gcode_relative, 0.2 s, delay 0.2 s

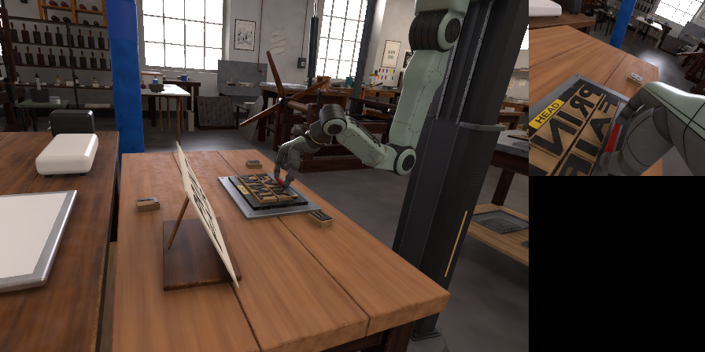R 518 -34 55, 26 3 -97, 12 -99 0, 35, tips 19 20 149, 19 93 150, 8 54 76, -13 51 67. Base. Camera 860 877 403, -28 -90 -34, -96 27 8

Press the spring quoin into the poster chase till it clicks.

G91 G1 X-0.4 Y-1.0 Z-1.9 A2.3 B0.3 C0.0 S19.5
